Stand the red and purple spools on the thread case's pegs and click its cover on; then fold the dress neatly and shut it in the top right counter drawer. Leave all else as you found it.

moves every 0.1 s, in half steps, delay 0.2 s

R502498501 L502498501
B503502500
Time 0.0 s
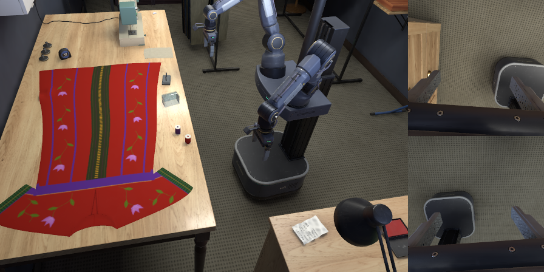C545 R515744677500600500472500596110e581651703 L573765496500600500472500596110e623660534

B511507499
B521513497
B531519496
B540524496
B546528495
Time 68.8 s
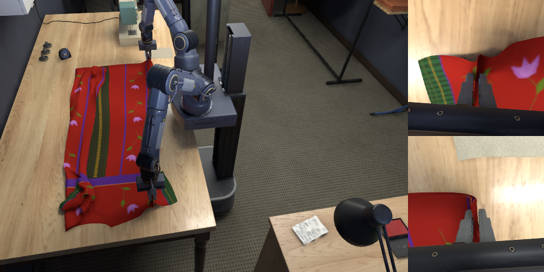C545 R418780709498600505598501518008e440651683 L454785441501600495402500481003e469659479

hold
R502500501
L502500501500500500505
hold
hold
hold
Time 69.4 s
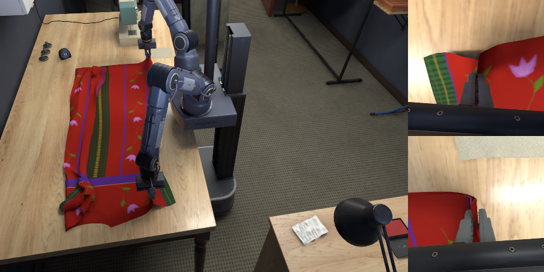C545 R418779709499600505598500518008e440650682 L454784441501600495402500481003e469658480

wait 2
R481474502504498502500 L488482492496504500500
R457448501505496503500 L474466485494506499500
R437434501508494502500 L463456480492506498500
R429438499508494502500 L458458482491506500500
R419440494508494502500 L449458482491506500500
R416448490508494502500 L448464484492506498500
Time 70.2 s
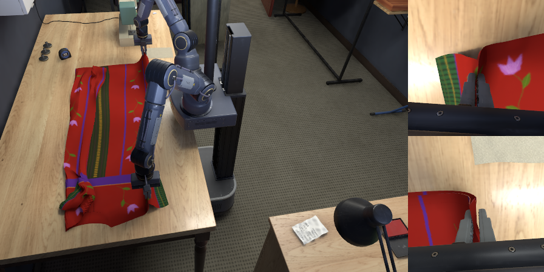C545 R410771709497600508598501521008e441645676 L449778438501600491401500485003e468655483

R410458488507494503500 L445472485492506498500
R407466486507494503500 L440476487493506501500
R405474485507494503500 L439480488493506501500
R403482484505494503500e457526484 L439486488491506500500
R401490483505494503500e451534485 L440490487491506500500
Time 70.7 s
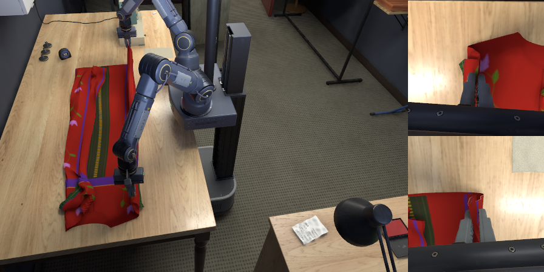C545 R386757706495599515596501526008e436644667 L434769434501599484400499490003e462654489

R403498484507494503500e449542482 L439496488491506500500
R402506482509494504500 L437500487491506500500
R403514484507494503500 L437506487491506500500
R405522485507494503500 L440512487493506501500
R407534486509494504500 L442520487491506500500
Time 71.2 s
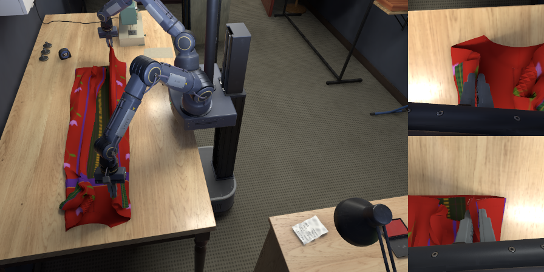C545 R359756701492597521595501532008e422654662 L417768431500597477400499496003e452659492

R416544486509494504500 L447526490491506500500
R420552486509492504500 L449530491491506500500
R433560488509492504500 L457536493491508500500
R446564487509494504500 L466540497491508500500
R464560492507494503500 L478536500491506500500
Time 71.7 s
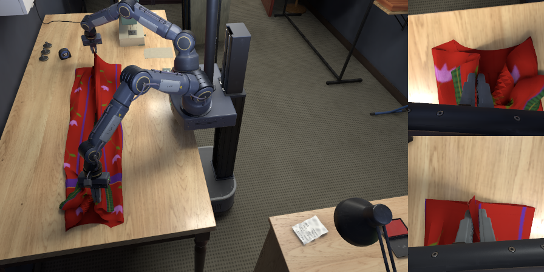C545 R334766697488595527593500537008e407676657 L400774428499596470400500501003e442670493

R478554494505494503500 L486532502493504501500
R486550493505496503500 L490530502493504501500
R490544493505496503500 L493528501493504501500
R495526496 L496518503
hold
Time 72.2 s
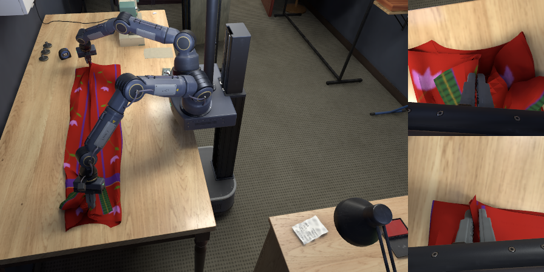C545 R324782694485593533591500542008e401695654 L394784427497593464400500507003e436680494

hold
hold
R502500501
hold
hold
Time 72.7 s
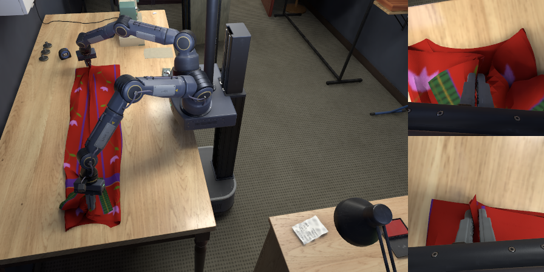C545 R323786693484593534590500543008e400697654 L393786428497593462400500508003e435681495

R502498501502500501529 L503498499500500500535
hold
hold
hold
hold
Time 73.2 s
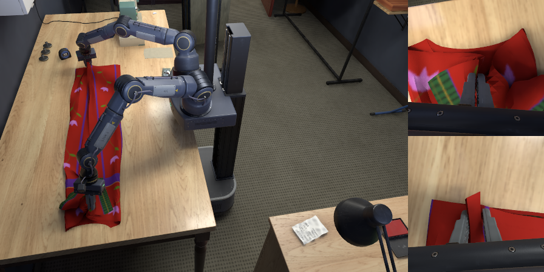C545 R323786693484593534590500543027e400698654 L393786428497593463400500508003e435681495

L502500501
hold
hold
L502496501
R506476496 L502474505
R509444491499500502540 L503442512500500500540
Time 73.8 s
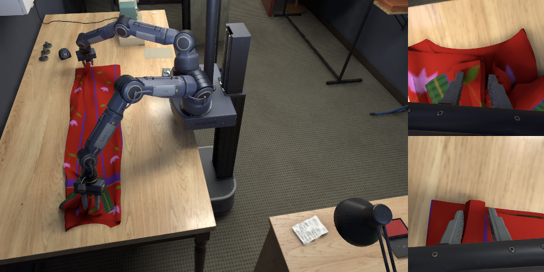C545 R323786693484593534590500543037e400698653 L393786428497593462400500508038e435681495

R519422480496494498540 L506424534500506500540
R535418468495486493540 L507424559501512498540
R550438460493478492540 L510448585503518495540
R559462455490470489540 L511476601503524493528
R564476451489466486500 L512490613505526494500e514450545
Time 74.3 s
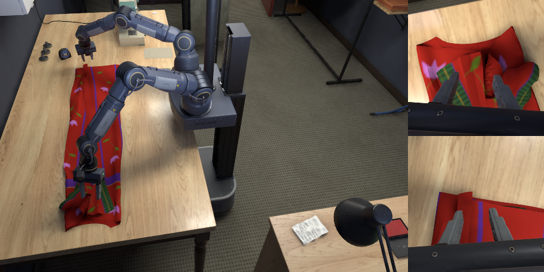C545 R327771689484593532588499548047e404681652 L394772435496593463401500512061e439667501

R565480453488468488500 L513492611504526495500e515456543
R566478452488468488500 L513492611504526495500e512460548
R566478454489468486500 L514492613503528493500e511464550
R566480454489466486500 L514492613503528493500
R566480454486466487500 L514492613505526494500
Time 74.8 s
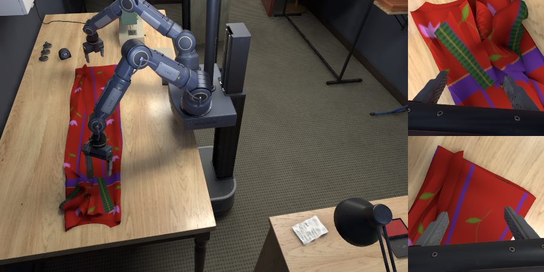C545 R343764676486597518570497572087e414661654 L397768464492594467407504536089e443653514

R567478453486468487500 L514492613505526494500
R566478454489468486500 L513492611505528494500
R557480461491472487500 L512492608504528495500
R544484468493478492500 L513492611503528495500
R529490481495486496500 L516492614503528493500
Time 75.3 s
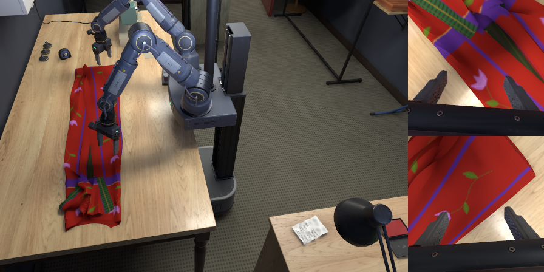C545 R361758664495600504543498590087e425650658 L400766495490596473420508559089e447645528

R512496493 L515492612505526494500
R504498497499500497500 L513492611505526494500
L514492609505526494500
L515492612505528494500
L516492610504528495500
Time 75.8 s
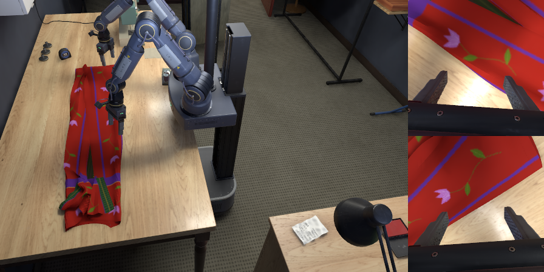C545 R367756659500600500533500594087e428647659 L403764526489597479439510578089e451640541

L515492612504528495500
L516492610503526493500
L516492610503526493500
L515492612505528494500
L516492610505528494500
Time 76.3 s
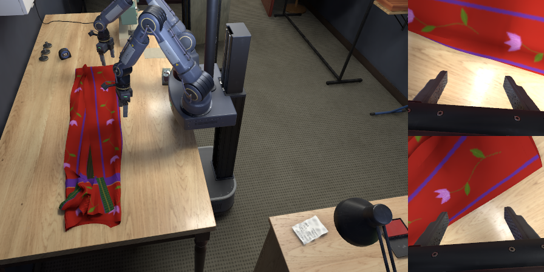C545 R367756659500600500533500594087e428647659 L407762557490598485461510592089e454639552

L514492609504526495500
L515490612504528495500
L515492607505528494500
L516492610505528494500
L516492610504526495500
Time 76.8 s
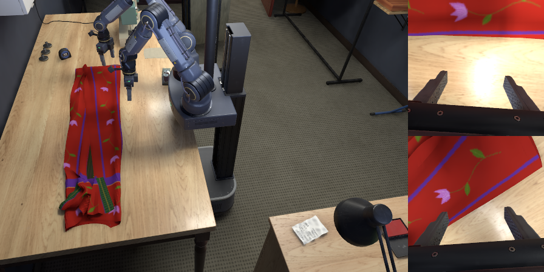C545 R367756660500600500533500594087e428647659 L410760588492599491487508599089e455641562

L516490610504526495500
L516490610505528494500
L516492610505528494500
L516492610505528494500
L516492596504524495500
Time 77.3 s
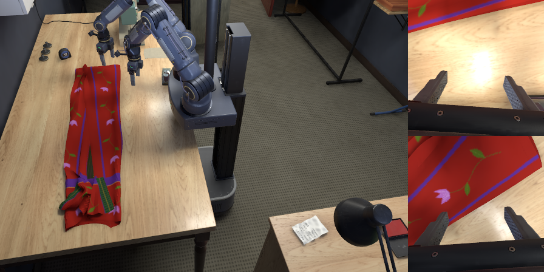C545 R367756660500600500533500594087e428647659 L414758619496600496514504599089e453648573

L512494572504518497500
L508496544503512499500
L504498515
hold
hold
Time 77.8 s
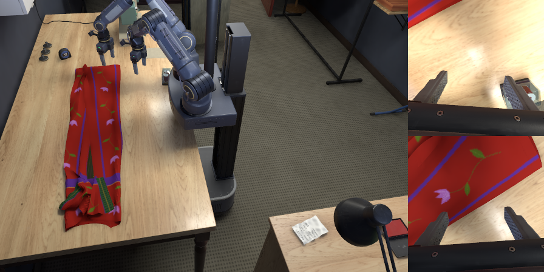C545 R367756660500600500533500594087e428647659 L417756641500600499533501594089e451657584

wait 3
R504498497 L502498496
hold
L502498496
hold
hold
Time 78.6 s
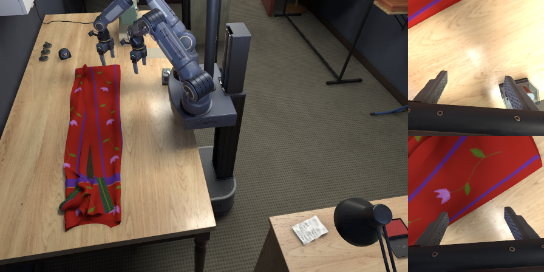C545 R367756659500600500533500594087e428647659 L417756642500600500533500594089e451657584

B500499501
B500494505
B499485511
B498474518
B498465525
B498456532
